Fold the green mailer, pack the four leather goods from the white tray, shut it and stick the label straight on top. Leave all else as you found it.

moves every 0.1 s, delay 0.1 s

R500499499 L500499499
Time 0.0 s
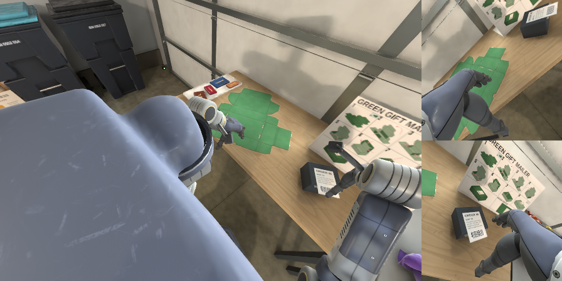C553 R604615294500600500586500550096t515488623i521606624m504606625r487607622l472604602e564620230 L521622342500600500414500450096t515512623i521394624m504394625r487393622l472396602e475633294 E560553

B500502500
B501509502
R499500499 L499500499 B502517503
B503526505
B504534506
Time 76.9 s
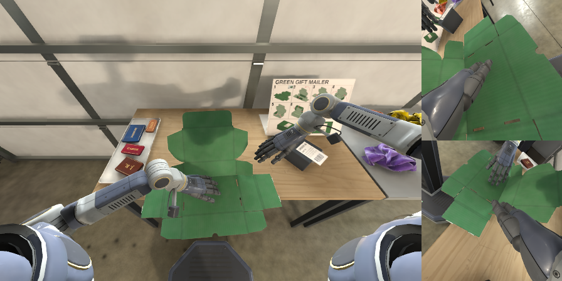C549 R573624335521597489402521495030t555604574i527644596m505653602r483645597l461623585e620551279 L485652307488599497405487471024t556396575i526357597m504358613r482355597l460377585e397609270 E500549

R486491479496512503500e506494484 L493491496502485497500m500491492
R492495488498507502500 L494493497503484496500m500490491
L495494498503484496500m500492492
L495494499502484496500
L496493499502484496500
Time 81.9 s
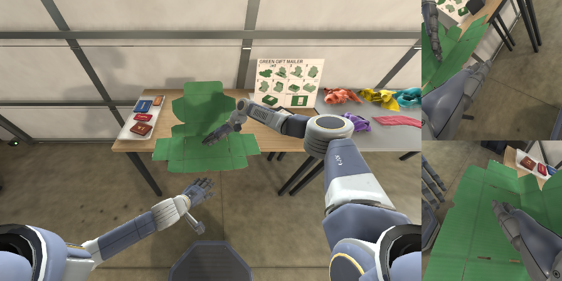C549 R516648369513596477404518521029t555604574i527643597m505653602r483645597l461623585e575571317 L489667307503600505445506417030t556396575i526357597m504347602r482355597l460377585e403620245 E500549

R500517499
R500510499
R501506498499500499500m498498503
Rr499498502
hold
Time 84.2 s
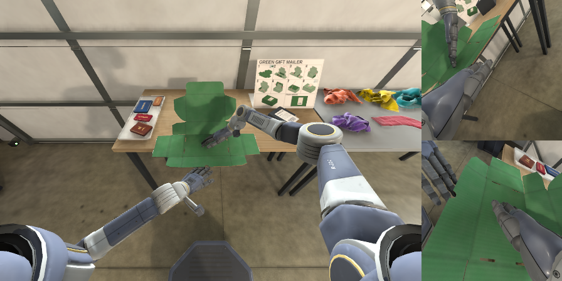C549 R515655371508597479403513523030t555604574i527643597m500654600r479645598l461623585e573577316 L487661319505600508449509415030t556396575i526357597m504347602r483356599l461380588e406622250 E500549

Rm503491510 L499476516r499498497e513508510
Rm503491510r505497504 L499479519e512506514
R502506494m504491510 L498483521l498496495
Rm504491510r505496504 L498488524
Rm505490511r505495505 L498491525l498496494
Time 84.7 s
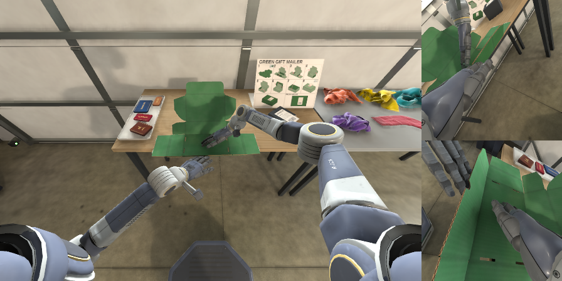C549 R515655371508597479404513523030t555604574i527643597m502654600r481645598l461623585e573576316 L487650328505600507448509415030t556396575i526357597m504347602r484358600l461379588e411625256 E500549

Rr505496504 L498495523l499497495
Rr504497503 L498497518m500501501r497495495l499498496
Rm504490510 Lm500499500r496494494l500499498
Rr503498502 L499499503r495494493
Rr502498502 Lr495493492l500499499
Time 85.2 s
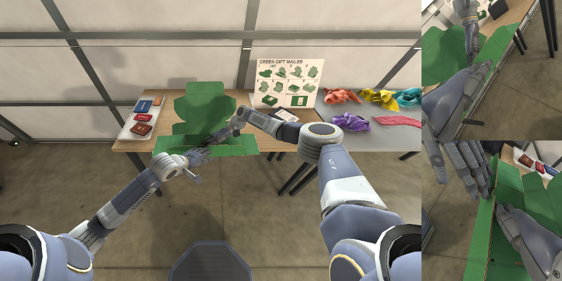C549 R515655371508597479404513523030t555604574i527643597m504654601r483644598l461623585e573576316 L486648337505600508448509415030t556396575i526357597m504347602r485358600l459376584e412623264 E500549

Rm504490510 Lr495494492l500499499
Lr495494493
Rr501498502 Lr495495493l500499499
Rr500499502 L496499495500504500500
Rm504490511 L491499488501509499500r495495493
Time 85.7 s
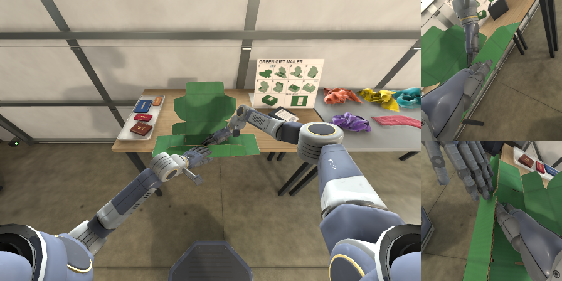C549 R515655371508597479404513523030t555604574i527643597m504654601r484644598l461623585e573576316 L486648337505600508448509415030t556396575i526357597m504346602r483355598l460376584e412624264 E500549

L489500484501513499500
Rr499499501 L489503481500514500500
Rm503491510r498499501 L484506480499512498500r499499498
Rm503490510r498501499 L477508479499509496500r500499499e473483471
Rm502490510r497499500 L469509477498505493500
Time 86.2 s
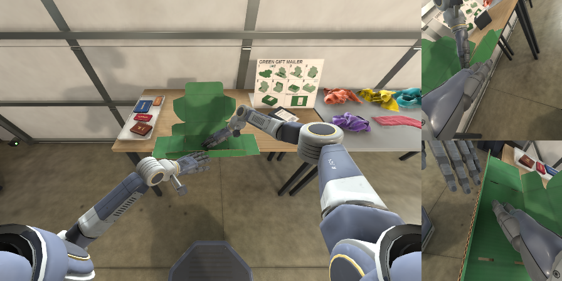C549 R515655371508597479403513523030t555604574i527643597m505654602r485645598l461623585e573576316 L480649329508599507431510428030t556396575i526357597m504346602r479351592l459376583e403619256 E500549

Rr497499500 L463510475497503491500r501500500
Rm501490509r497499500 L460512478498502491500r502503504
Rm501491509r497499501 L459514484500502492500r502504505
Rm500490509r497498502 L458515492503501493500r502503504e485475473
L457516499506500493500e489479480
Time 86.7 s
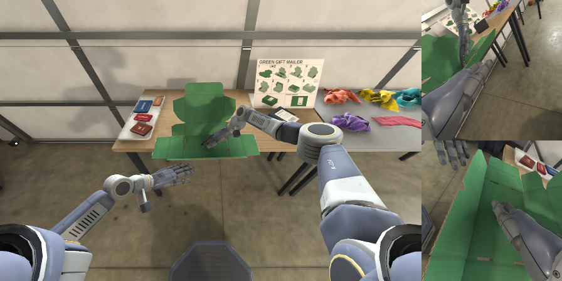C549 R515655371508597478403513522030t555604574i527643597m506653602r483645597l461623585e573577317 L461655318523597504428520433030t556396575i526357597m504346602r481353595l459376583e390606234 E500549

Rm499490510 L457516503508500494500r501501501e498490483
Rm499489510 L459516504509500494500e506502485
Rr497498502 L466513504508500495500e508507490
Rm499489510 L475509503506499497500e505506496
Rm499489511r498498502 L487505502503500498500e502503500
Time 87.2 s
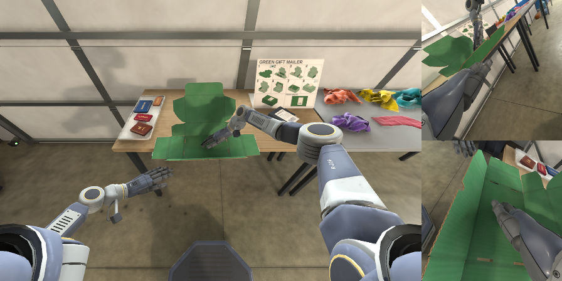C549 R515655371508597479403513522029t555604574i527643597m506652602r482644598l461623585e573577317 L439664319534592518432537437030t556396575i526357597m504346602r482355597l459376583e390603224 E500549

Rm498488511 Le500500501
L500500500
Rm498489510
Rm498489510
Rr498499501 L502499500
